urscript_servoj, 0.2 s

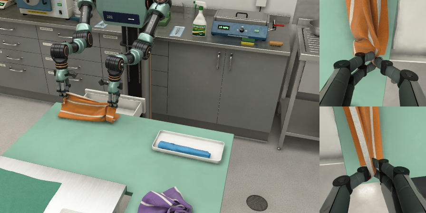R joints 46 -13 61 -8 -100 7, 658 -114 969, 13 5 -99, 99 0 13, 0, tips 0 -4 145, 12 1 146, -12 3 148. L joints 41 -10 65 -5 -103 5, 624 144 935, 4 -5 -100, -100 1 -4, 0, tips 0 12 145, 12 -4 146, -12 -1 147. Torso joints 780. Base. Camera 1964 764 1884, -81 -23 -55, -28 96 1
servoj([0.8082, -0.2269, 1.0628, -0.1325, -1.7410, 0.1191]) # right
rq_move(255) # right
set_thumb([0.000, -0.004, 0.145]) # right
set_index([0.012, 0.001, 0.146]) # right
set_middle([-0.012, 0.003, 0.148]) # right
servoj([0.7179, -0.1718, 1.1315, -0.0886, -1.8055, 0.0794]) # left
rq_move(255) # left
set_thumb([0.000, 0.012, 0.145]) # left
set_index([0.012, -0.004, 0.146]) # left
set_middle([-0.012, -0.001, 0.147]) # left
set_torso([0.780])
set_base([0.000, 0.000, 0.0000])

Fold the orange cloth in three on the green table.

servoj([0.7846, -0.2265, 1.0723, -0.1284, -1.7712, 0.1197]) # right
set_thumb([0.000, 0.021, 0.129]) # right
set_index([0.012, -0.017, 0.135]) # right
set_middle([-0.012, -0.019, 0.135]) # right
servoj([0.6927, -0.1721, 1.1397, -0.0892, -1.8246, 0.0793]) # left
set_thumb([0.000, -0.014, 0.131]) # left
set_index([0.012, 0.015, 0.136]) # left
set_middle([-0.012, 0.019, 0.135]) # left
